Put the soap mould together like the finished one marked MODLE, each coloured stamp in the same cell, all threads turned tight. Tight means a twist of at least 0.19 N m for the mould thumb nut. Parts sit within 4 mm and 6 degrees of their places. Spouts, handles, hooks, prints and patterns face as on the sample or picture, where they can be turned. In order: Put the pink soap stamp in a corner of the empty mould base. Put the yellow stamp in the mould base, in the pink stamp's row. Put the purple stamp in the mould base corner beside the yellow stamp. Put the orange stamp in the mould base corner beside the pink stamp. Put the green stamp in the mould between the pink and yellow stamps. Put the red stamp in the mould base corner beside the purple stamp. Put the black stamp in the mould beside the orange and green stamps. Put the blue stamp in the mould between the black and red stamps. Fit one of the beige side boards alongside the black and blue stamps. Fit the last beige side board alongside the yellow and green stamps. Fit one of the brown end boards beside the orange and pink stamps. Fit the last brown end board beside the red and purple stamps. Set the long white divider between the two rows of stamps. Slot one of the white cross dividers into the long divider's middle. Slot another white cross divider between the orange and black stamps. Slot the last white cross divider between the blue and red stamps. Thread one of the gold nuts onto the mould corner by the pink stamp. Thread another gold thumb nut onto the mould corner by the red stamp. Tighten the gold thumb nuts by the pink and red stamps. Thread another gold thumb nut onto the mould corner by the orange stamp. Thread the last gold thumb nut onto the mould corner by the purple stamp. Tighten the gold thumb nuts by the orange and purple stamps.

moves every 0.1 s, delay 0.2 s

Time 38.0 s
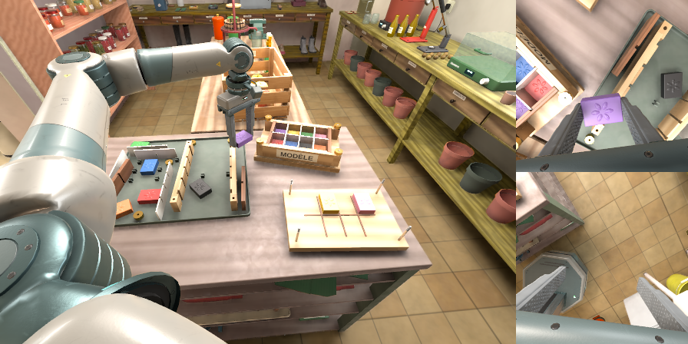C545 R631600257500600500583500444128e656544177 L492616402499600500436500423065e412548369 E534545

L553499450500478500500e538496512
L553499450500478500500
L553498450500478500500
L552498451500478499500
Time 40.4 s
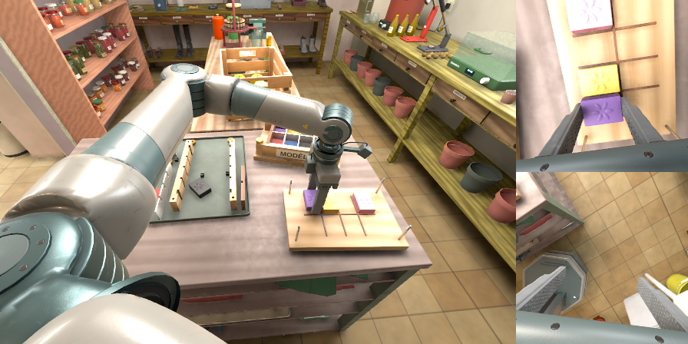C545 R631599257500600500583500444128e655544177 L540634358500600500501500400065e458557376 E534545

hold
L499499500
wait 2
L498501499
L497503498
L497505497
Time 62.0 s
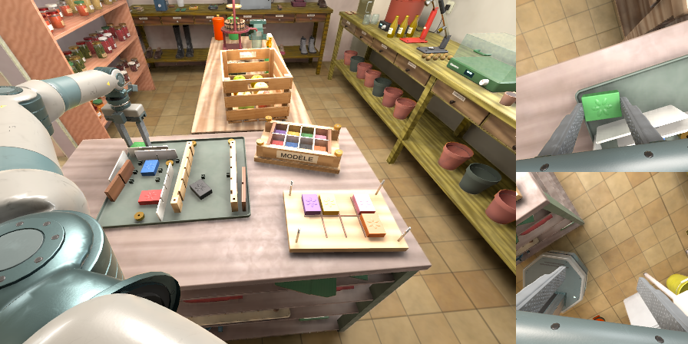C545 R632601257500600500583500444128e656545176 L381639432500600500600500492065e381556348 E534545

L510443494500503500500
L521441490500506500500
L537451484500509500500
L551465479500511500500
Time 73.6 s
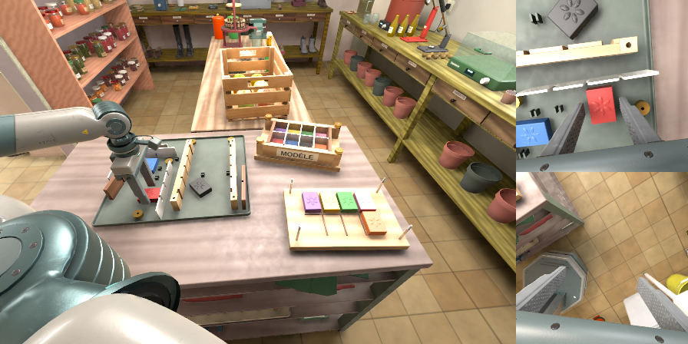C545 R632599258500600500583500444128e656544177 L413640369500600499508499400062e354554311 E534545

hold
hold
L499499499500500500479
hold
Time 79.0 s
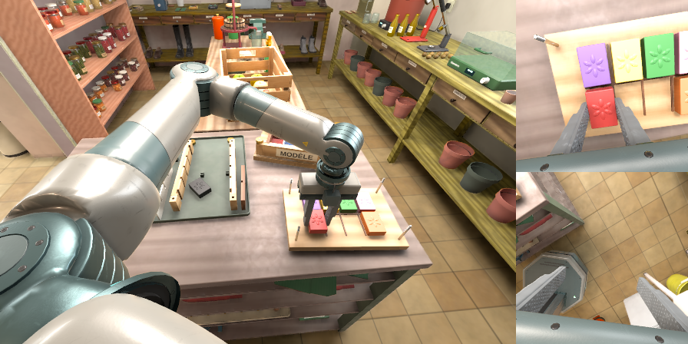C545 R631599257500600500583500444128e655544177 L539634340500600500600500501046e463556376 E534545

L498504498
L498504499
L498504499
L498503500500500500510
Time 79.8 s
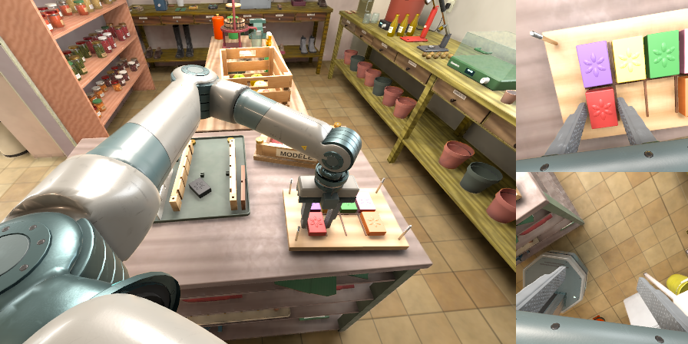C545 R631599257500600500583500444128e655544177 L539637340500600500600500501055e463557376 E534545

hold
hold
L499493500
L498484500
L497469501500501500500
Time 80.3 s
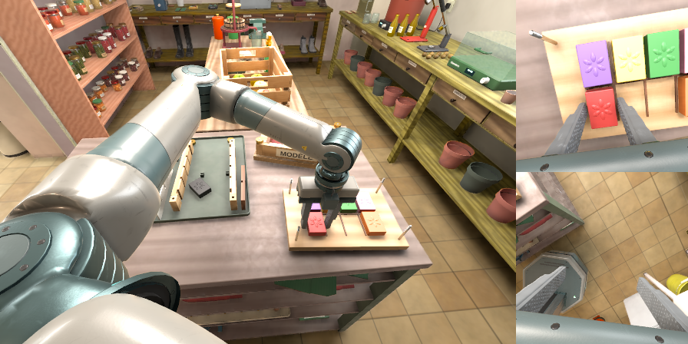C545 R631599257500600500583500444128e655544177 L539636339500600500600500501055e463557376 E534545

L492457503500503500500
L479453509500507500500
L463457515500510500500e456473502
L447469522499513500500e441481499
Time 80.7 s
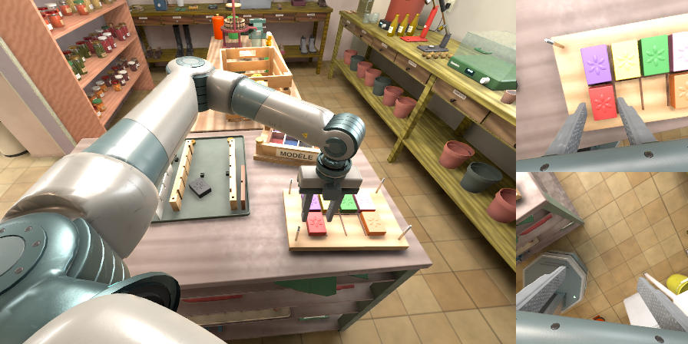C545 R631599257500600500583500444128e655544177 L537625340500600501600500498055e460551376 E534545

L438480526500515500500e431489496
L434490527500517501500e425497493
L434495528500517501527e423501489
L434498528500517501500
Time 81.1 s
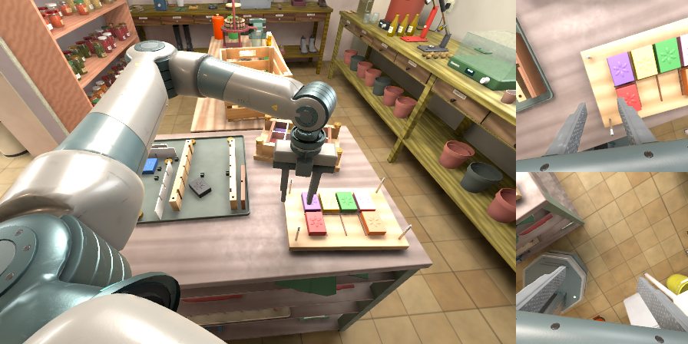C545 R631599257500600500583500444128e656544177 L519616348500600500598500482055e438545375 E534545

L433499528500517500500
L433500528500518500500
L433500528500518500500
L434500528500518501500
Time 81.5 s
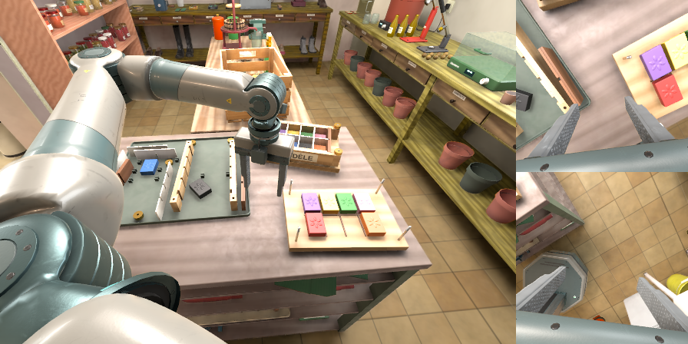C545 R631600257500600500583500444128e656544177 L497617358501600500593499463082e413548369 E534545

L434499528500518501500
L434499528500517501500
L434500528500517501500
L435505527500517501500
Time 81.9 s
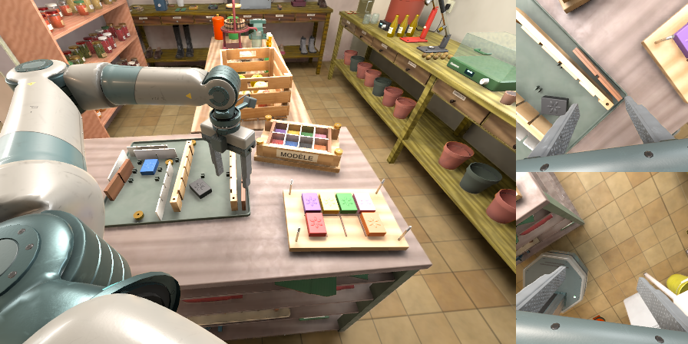C545 R631600257500600500583500444128e656544177 L476617367500600500583499445082e391550357 E534545

L440511525501516500500
L452519520501513500500
L465524514501510500500
L480523508
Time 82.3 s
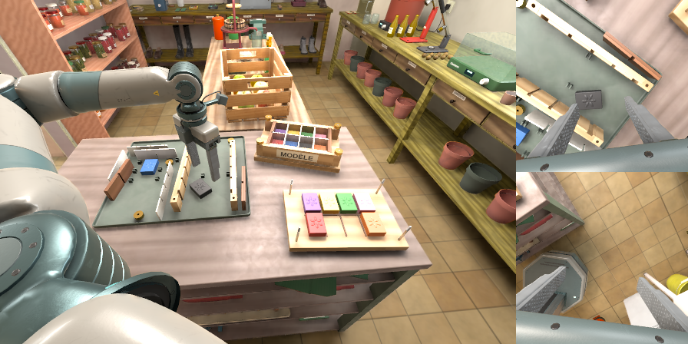C545 R632600257500600500583500444128e656544177 L455621376501600500571499430082e377552345 E534545

L490518504
L497511500
hold
L499501499500501500500
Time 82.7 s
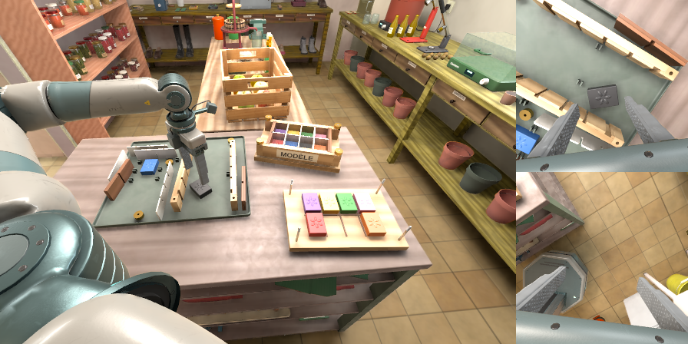C545 R632600257500600500583500444128e656544177 L451627378500600500568500427082e374553342 E534545

hold
L500499499
hold
hold
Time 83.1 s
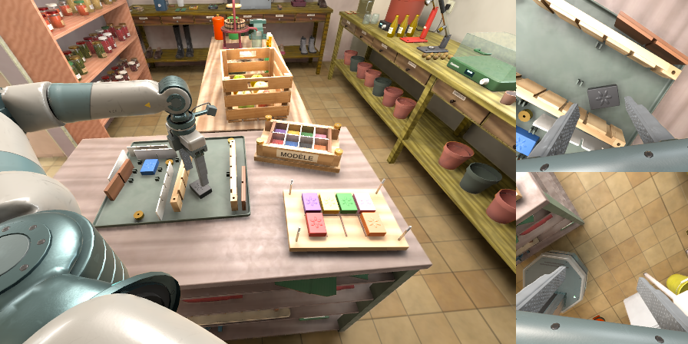C545 R632600257500600500583500444128e656544177 L451628378500600500568500426082e374553342 E534545

hold
L501499499
hold
L501499498
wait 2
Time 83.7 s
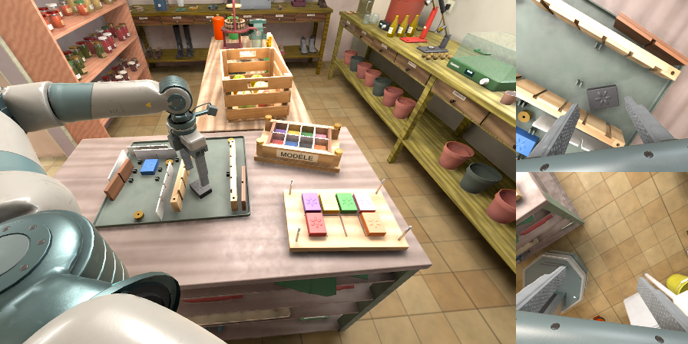C545 R632600257500600500583500444128e656544177 L451628378500600500568500426082e374553343 E534545

hold
L500504498
L500510497500499500500
L500520497
L500528498
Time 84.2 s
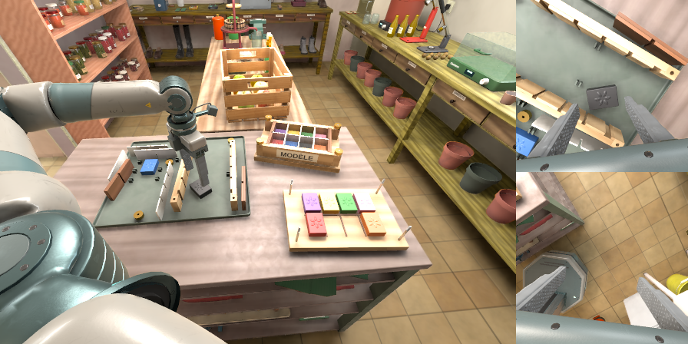C545 R632600257500600500583500444128e656544177 L451628378500600500568500426082e374553343 E534545

L500531499
L500529499
L500522499
L500515499
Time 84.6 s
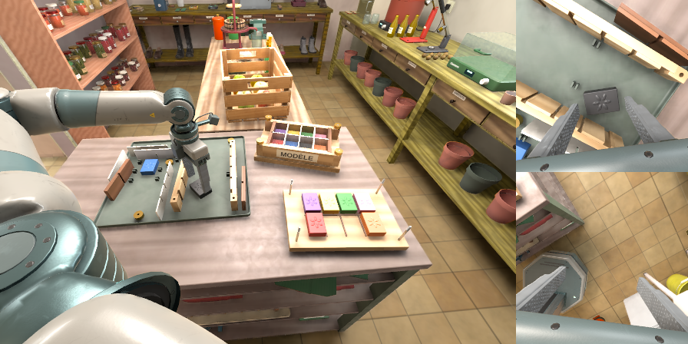C545 R632600257500600500583500444128e656544177 L452637377500600499568500427082e375555344 E534545

L499509499
hold
hold
L500499499500500500480
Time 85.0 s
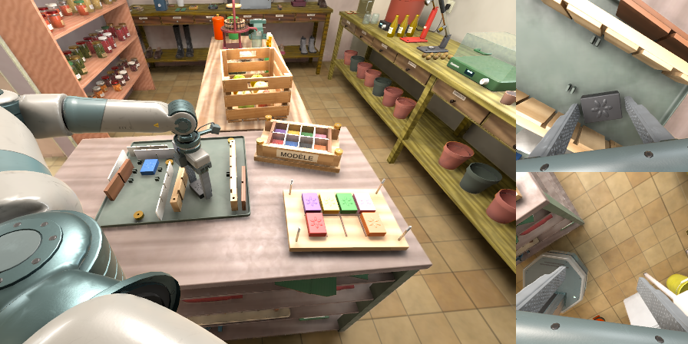C545 R631600257500600500583500444128e656544177 L451643377500600499568500427082e376556344 E534545

hold
hold
hold
hold
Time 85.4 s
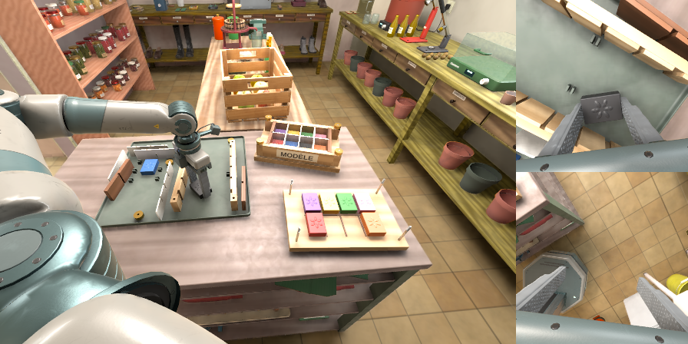C545 R632600257500600500583500444128e656544177 L452643377500600499568500427065e376556344 E534545

hold
L500493499
L500485499
L500469499
L501456499
L507445496500502500500
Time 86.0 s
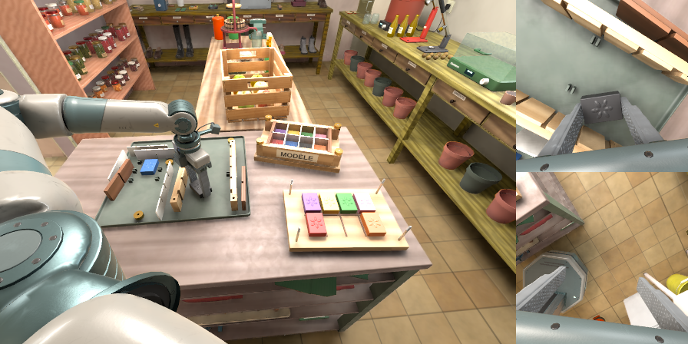C545 R632600257500600500583500444128e656544177 L452640377500600499568500427065e375555343 E534545

L517443493500504500500
L534451487500507500500
Re500500502 L548464482500509501500e534492532
L558478478500511501500
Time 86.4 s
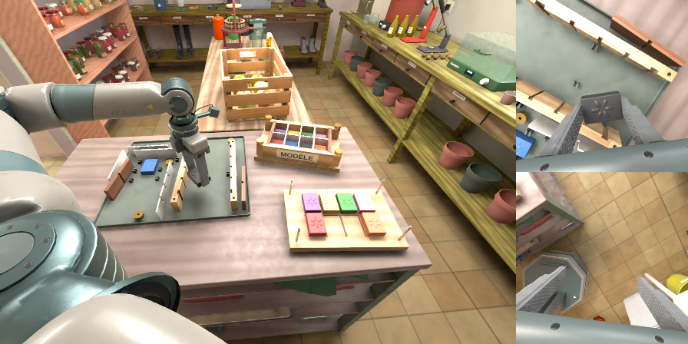C545 R632600257500600500583500444128e656544177 L455624376500600500567500425065e377552345 E534545

L563488476500512500500
L565495476500512500500
L565497475500512499500
L565499475500511500500e565498536
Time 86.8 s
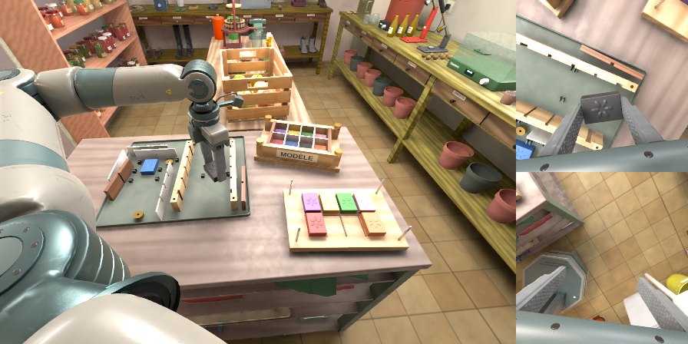C545 R631600257500600500583500444128e656544177 L473616369499600500557500418065e392551358 E534545

L565499475500512499500e566497532
L566499476500512500500e570498530
L566499476500512499500e571500525
L566499476500512499500e573500521
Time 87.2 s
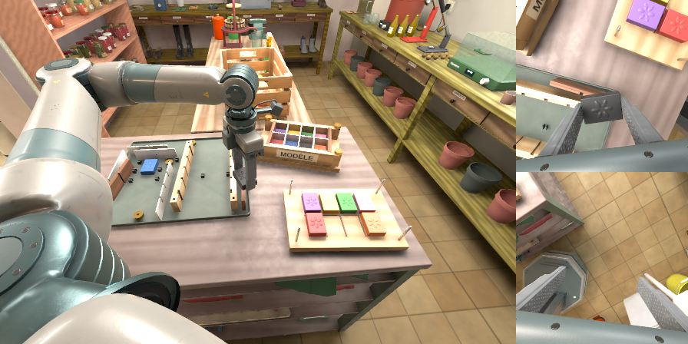C545 R631600257500600500583500444128e656544177 L498616361499600500544500410065e414550369 E534545

L565499475500512499500e574499516
L565499476500512499500e574500512
L565499476500512500500e574499508
L565498476500512499500
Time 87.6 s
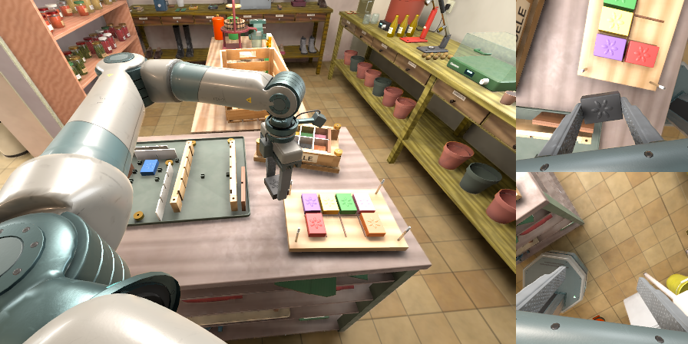C545 R631600257500600500583500444128e656544177 L520617353499600500531500405065e438550376 E534545

L565499476500512499500
L565499476500512499500
L564501476500512499500
L563506476500512499500
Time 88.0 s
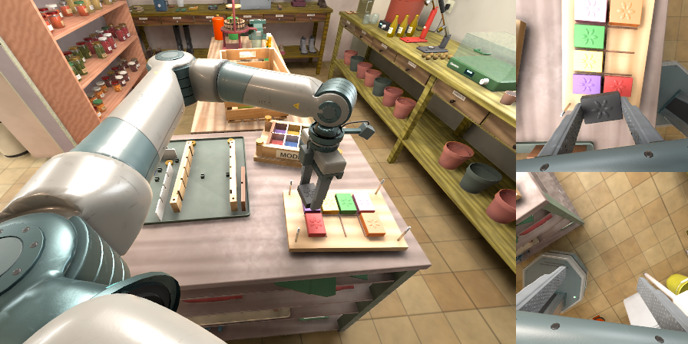C545 R631601257500600500583500444128e655545177 L539617346499600500519500402065e463550376 E534545

L559514477500511499500
L547525482500509499500
L533535488500506499500e534520489
L517538494500504499500
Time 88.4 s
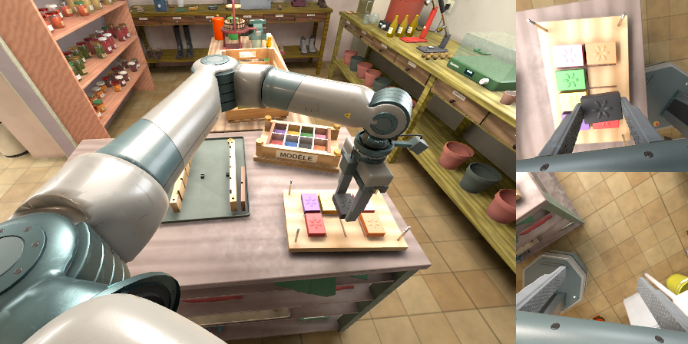C545 R631601257500600500583500444128e655545177 L559620339499600500506500400065e484553372 E534545

L506537497
L501528499
L498520499
L499511500
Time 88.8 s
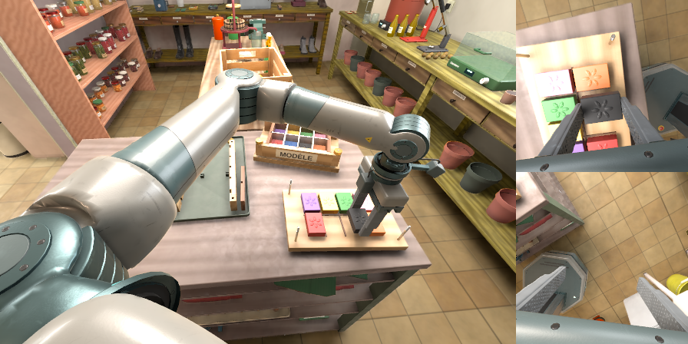C545 R631600257500600500583500444128e655544177 L566631337499600500501500400065e488559370 E534545

hold
hold
L498499500
hold
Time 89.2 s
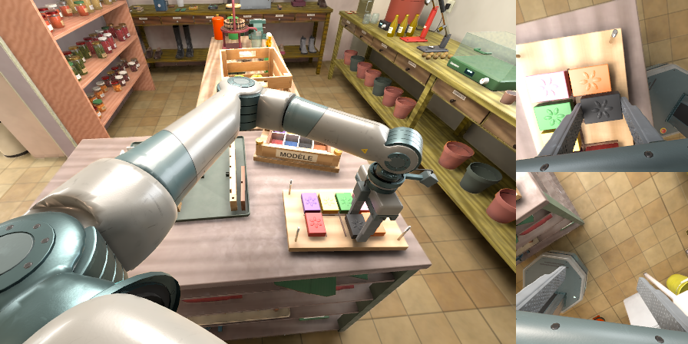C545 R631600257500600500583500444128e655544177 L566635337500600500501500400065e488561370 E534545

hold
hold
hold
L497499500
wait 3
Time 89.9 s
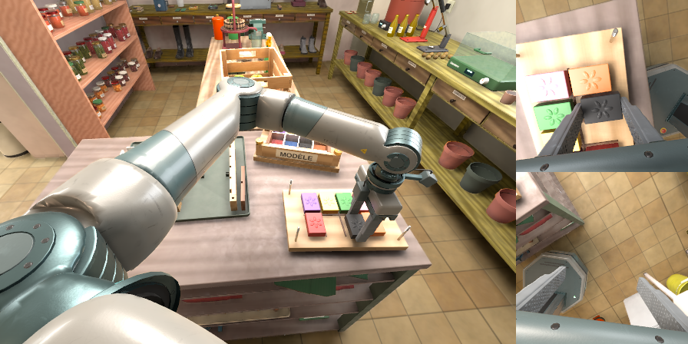C545 R631600257500600500583500444128e655544177 L566635337500600500501500400065e488561370 E534545

hold
L497500500
L496502499
L496503499
L497504499
L498503500
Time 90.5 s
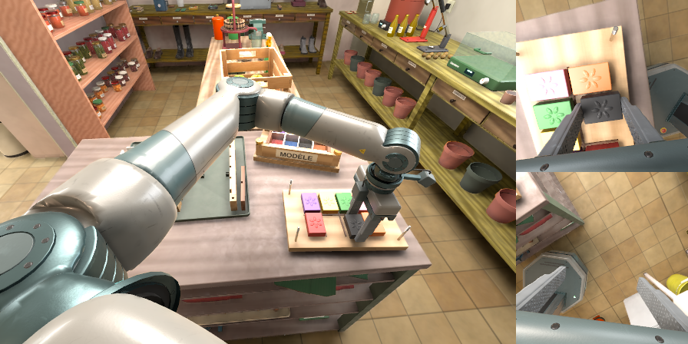C545 R631600257500600500583500444128e655544177 L565636337500600500501500400065e487562370 E534545

L499503500500500500510
L499502500500500500504
hold
hold
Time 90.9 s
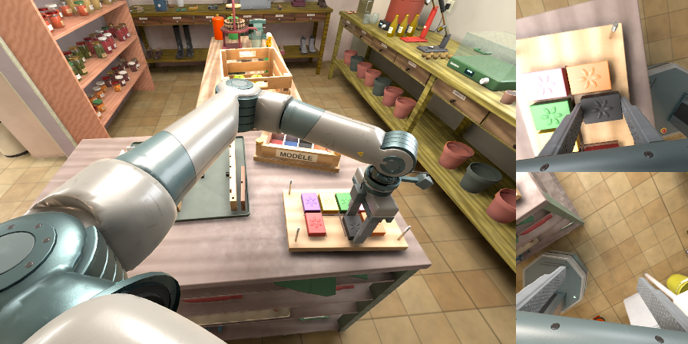C545 R631600257500600500583500444128e655544177 L565637337500600500501500400075e487562370 E534545

hold
hold
L499497500503500500500
L499496500505500500500
L499493499508500500500
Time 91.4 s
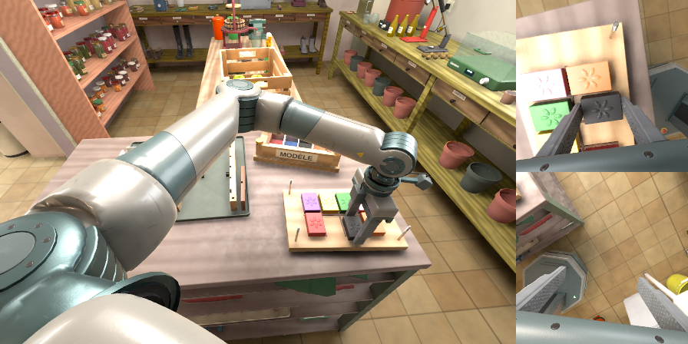C545 R631600257500600500583500444128e655544177 L565638337499600500501500400069e487562370 E534545

L499491499509500500500
L499491499509500500500
L499492501508500500500
L498495504506500500500
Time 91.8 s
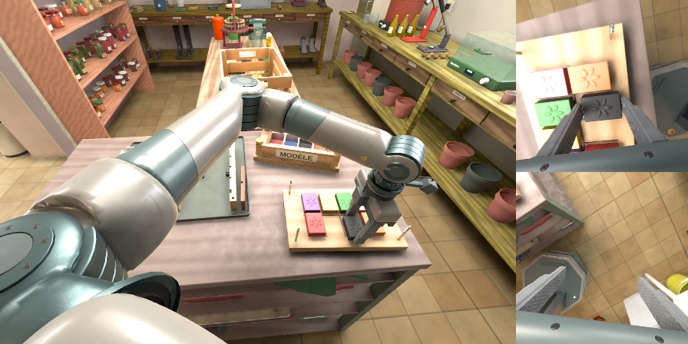C545 R631600257500600500583500444128e655544177 L565635337499600509501509400069e490559369 E534545

L498497507
L498499509
L499499510
L499499507
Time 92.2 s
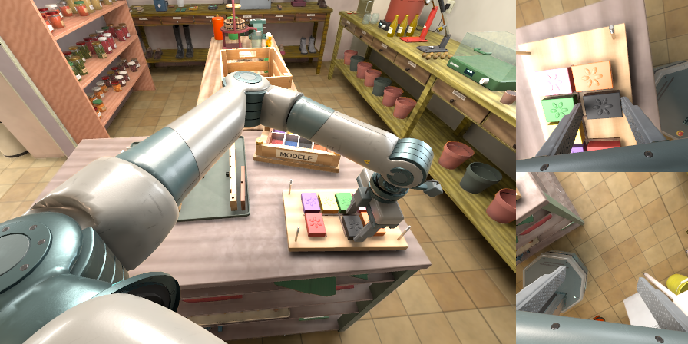C545 R631600257500600500583500444128e655544177 L565634339499599515501515401069e491558369 E534545

hold
hold
hold
L498492500
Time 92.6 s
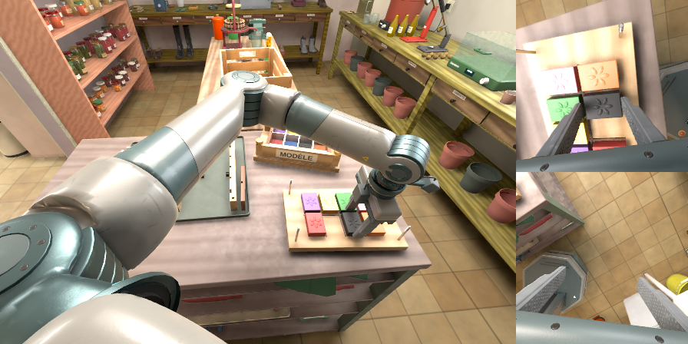C545 R631600257500600500583500444128e655544177 L565634340499599515501515401069e491558369 E534545

L497484500
L492469502
L483459505
L466458512
L450465518499500500500
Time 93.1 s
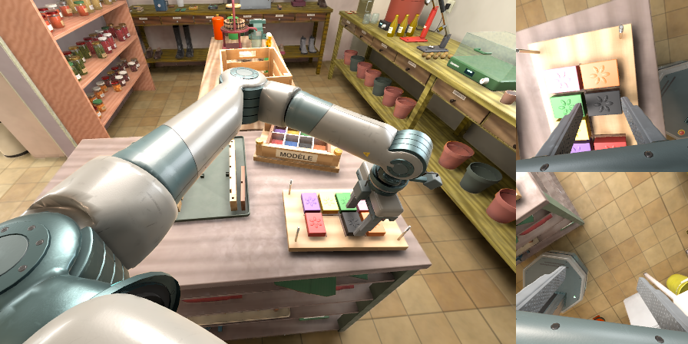C545 R631600257500600500583500444128e655544177 L563627341499599515501515401069e488553370 E534545

L438478523498500500500e437486515
L432487525498499500507e430491513
L431495526498499501500
L430498526498499501500
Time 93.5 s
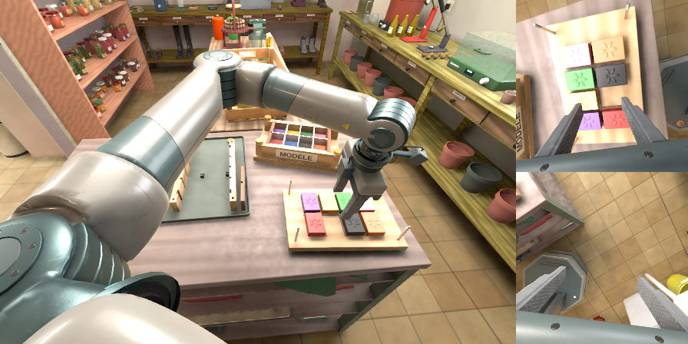C545 R631600257500600500583500444128e655544177 L548618347500599514501514401070e469547375 E534545

L430499526
L429499525498499500500
L429499525498499500500
L429500525e421501485
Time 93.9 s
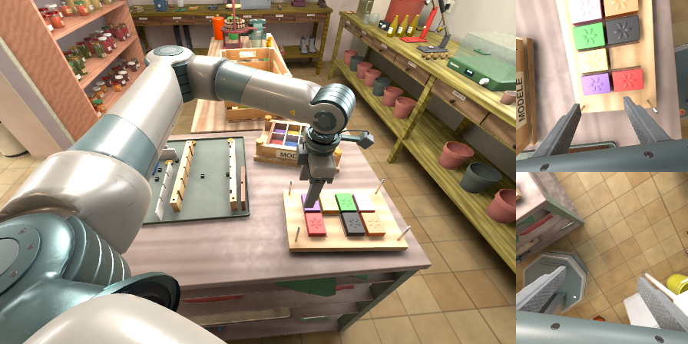C545 R631600257500600500583500444128e655544176 L523617356500599512502512401076e443548376 E534545

Re501502502 L430500526498499501500e423500481
L431500526498500501500
L431498526
L430500525498499500500
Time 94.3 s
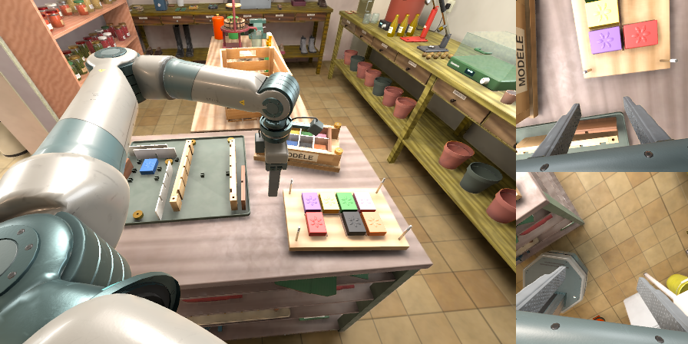C545 R631599257500600500583500444128e656544177 L500616365500600509503509400076e416548370 E534545

L430499525498499500500
L430499526
L430500526498499501500
L430500526
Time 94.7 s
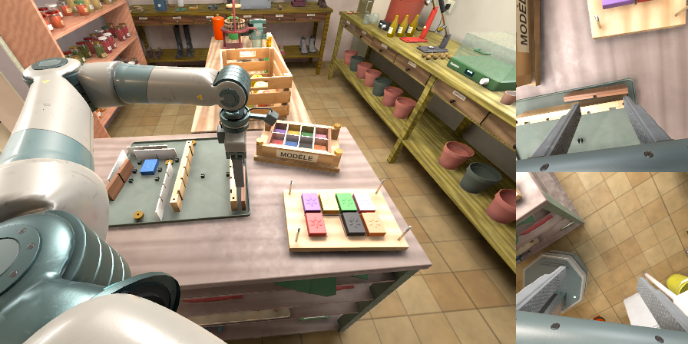C545 R631600257500600500583500444128e656545177 L478617373500600507504507400076e393550359 E534545

L431499525
L431499525499500500500
L431499525499499500500
L431499526498499500500
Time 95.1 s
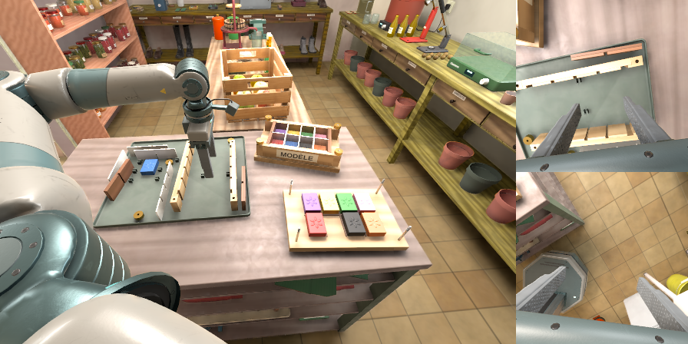C545 R631600257500600500583500444128e656545177 L455617382500600505504505400076e377551345 E534545

L431499526
L430499526498499501500
L430499525
L431500525e486502480
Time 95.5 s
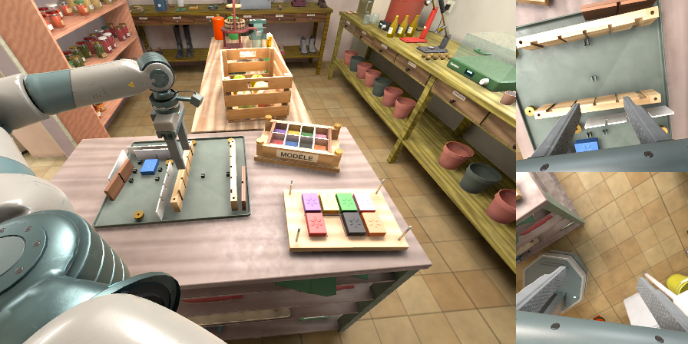C545 R632600257500600500583500444128e656545177 L435617390500600503505503400076e367551334 E534545

Re501502502 L433504524499500500500e489504484
L437510523
L448518519499500500500
L461524514
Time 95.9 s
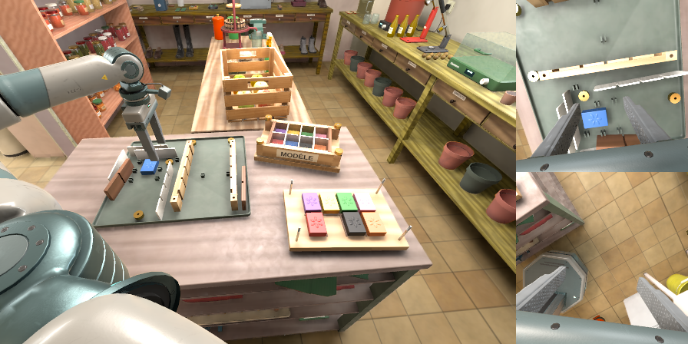C545 R632599258500600500583500444128e656545177 L413618398500600501505500400076e363551328 E534545

L477524508500499501500
L489518503
L497511500
hold
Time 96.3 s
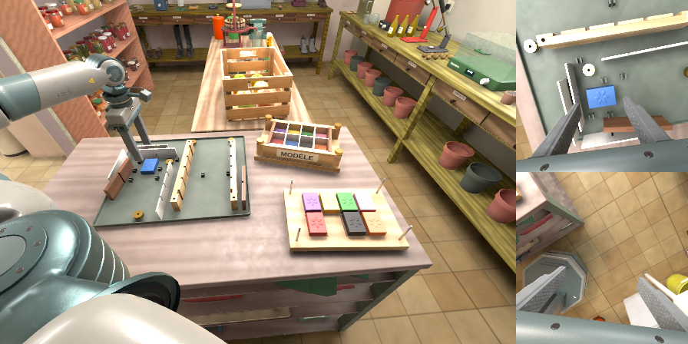C545 R632599258500600500583500444128e656545177 L400625403501600499506499400076e363552327 E534545

hold
hold
hold
hold
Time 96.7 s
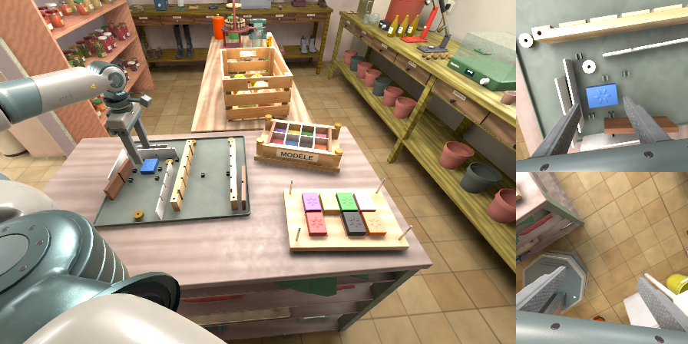C545 R632599257500600500583500444128e656545177 L400627403500600500506500400076e362552327 E534545

L501498499
L502498499
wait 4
L501504498
L502510498
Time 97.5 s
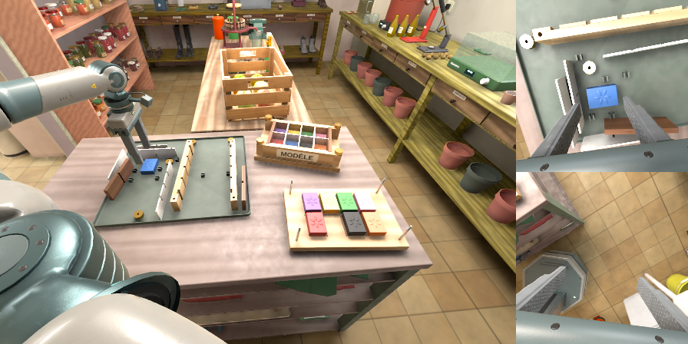C545 R632599257500600500583500444128e656545177 L400627403500600500506500400076e362552327 E534545

L502520498
L501528498
L500531498
L500529499
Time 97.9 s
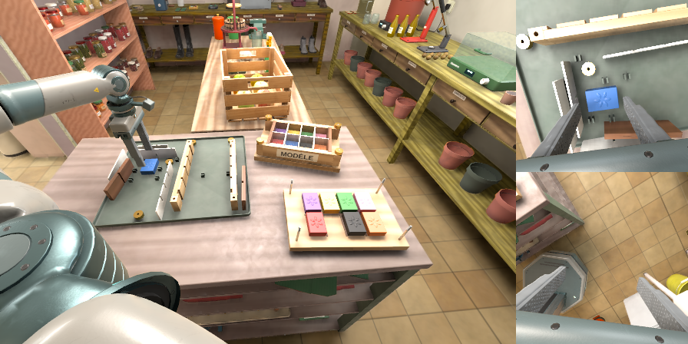C545 R632599258500600500583500444128e656545177 L401633403500600500506500400076e363552328 E534545

L500522499500500500500
L500515499
L500508499
hold
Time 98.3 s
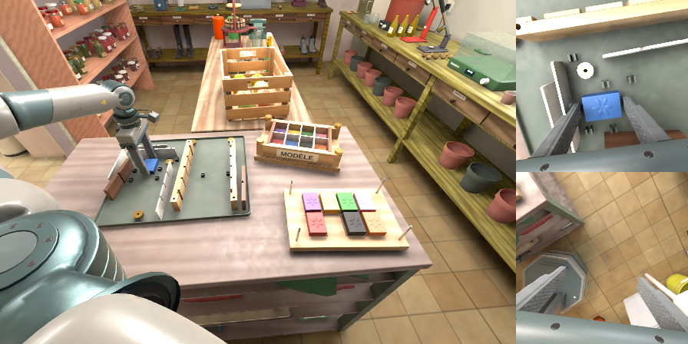C545 R632599257500600500583500444128e656545177 L401641403500600499506499400076e364553329 E534545

hold
L500499499500500500485
hold
hold
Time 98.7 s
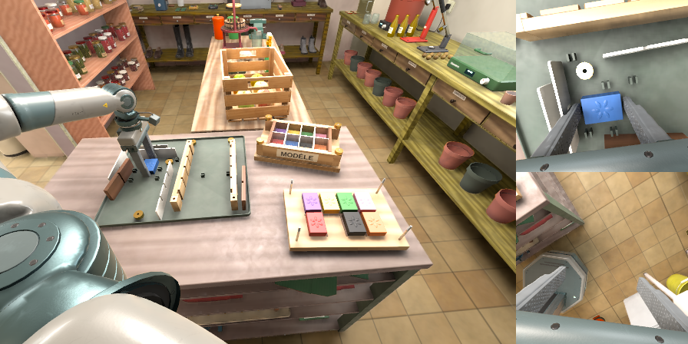C545 R632599257500600500583500444128e656545177 L401642403500600500506500400065e364553330 E534545

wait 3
L500492499
L500483499
L500467499
L502453498
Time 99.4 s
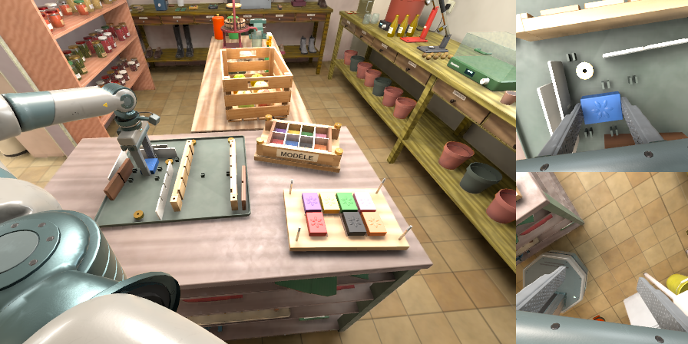C545 R632599257500600500583500444128e656545177 L401640403500600499506499400065e364552329 E534545

L510443494
L521441489
L538451482500501500500
L551465476
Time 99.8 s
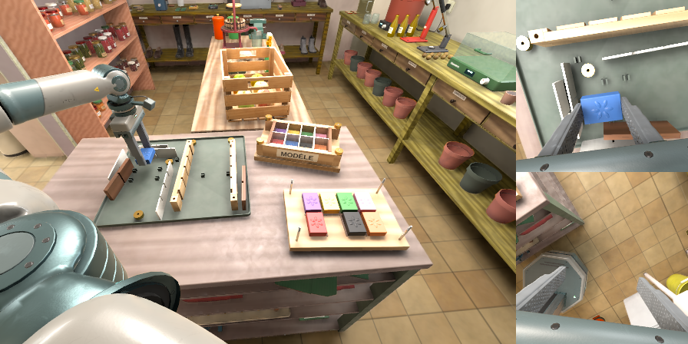C545 R632599257500600500583500444128e656545177 L405622401500600500506500400065e363551327 E534545

L561480472
L565490470
L567496469
L567498469
